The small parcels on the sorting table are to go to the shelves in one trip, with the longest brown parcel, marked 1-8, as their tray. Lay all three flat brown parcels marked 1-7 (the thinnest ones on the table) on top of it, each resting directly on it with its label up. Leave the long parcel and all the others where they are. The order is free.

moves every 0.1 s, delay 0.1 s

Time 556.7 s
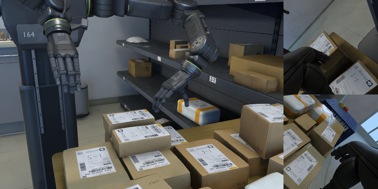C518 R457541400500600500544500410081t513490603i518589604m503590605r489590602l476588586e387456396 L523571442500600500595500531081t513515601i518407603m503406602r490406600l476408583e539500514

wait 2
L499508501498500505500
L499518501496500510500
L499528501496500512500e499513489
L499532501497500510500e499514485
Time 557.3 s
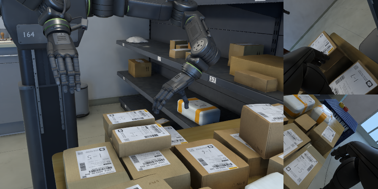C518 R457541400500600500544500410081t513490603i518589604m503590605r489590602l476588586e387456396 L522575442493600498595507531081t513515601i518407603m503406602r490406600l476408583e539502513

L499533500i500498499
L498531500
L498528500
L498524501
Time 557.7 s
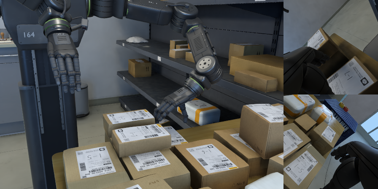C518 R457541400500600500544500410081t513490603i518589604m503590605r489590602l476588586e387456396 L522586442486599496594514530081t513515601i518407603m503406602r490406600l476408583e538507508

L498521501
L499517500
L499513500
L499509500
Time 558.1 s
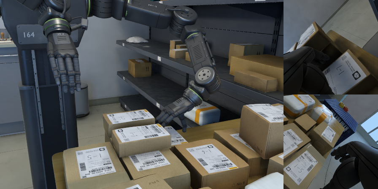C518 R457541400500600500544500410081t513490603i518589604m503590605r489590602l476588586e387456396 L522593442486599496594514530081t513515601i518407603m503406602r490406600l476408583e537510506

L500505501
L502502502i500499499
L505500503i500498498
L507500504
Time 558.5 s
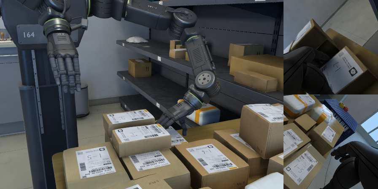C518 R457541400500600500544500410081t513490603i518589604m503590605r489590602l476588586e387456396 L523595442486599496594514530081t513515601i518407602m503406602r490406600l476408583e537511506

L507500504i500497498m501500501
L506499503i500497497
L503492501501500496500i501497497
L499486499502500492500i501498497m500502501
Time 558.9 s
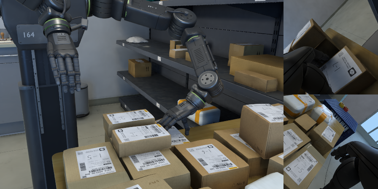C518 R457541400500600500544500410081t513490603i518589604m503590605r489590602l476588586e387456396 L525594443487599496594513530081t513515601i518406602m504405603r490406600l476408583e537511506

L494483494503500489500i500497497
L491485491503499489500i500501500m500501500
L492490492503499492500i500502501
L495494495
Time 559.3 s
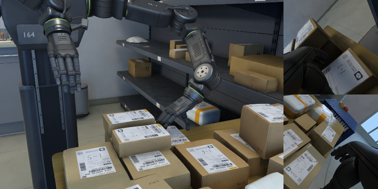C518 R457541400500600500544500410081t513490603i518589604m503590605r489590602l476588586e387456396 L524590441498600499595502531081t513515601i518404600m504406603r490406600l476408583e538507507

hold
hold
hold
hold
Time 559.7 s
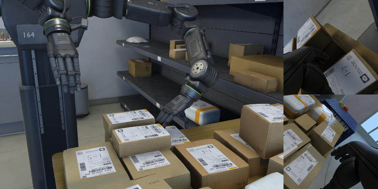C518 R457541400500600500544500410081t513490603i518589604m503590605r489590602l476588586e387456396 L524589440500600500595500531081t513515601i518407601m504406603r490406600l476408583e538506507

L499504501500502500500
L499509501500504500500e499503491
L499514501e499504488
L499515500e498506489
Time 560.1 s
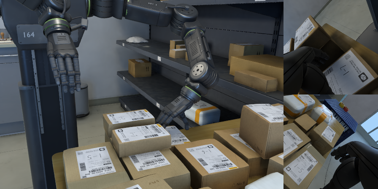C518 R457541400500600500544500410081t513490603i518589604m503590605r489590602l476588586e387456396 L524592440500600500596500529081t513515601i518407601m504406603r490406600l476408583e538507505

L499514500
L499512500
L499508501
hold
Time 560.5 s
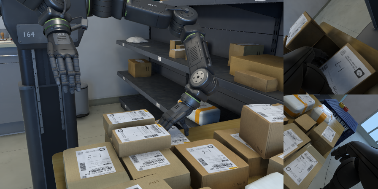C518 R457541400500600500544500410081t513490603i518589604m503590605r489590602l476588586e387456396 L524597440500600500596500528081t513515601i518407601m504406603r490406600l476408583e537509503

hold
Lt500499501i500501501m500503501r500504502l500503502
Lt500493503i500506503m500508502r500509502l500507505
Lt500489504i500510504m500512502r500513502l500509506
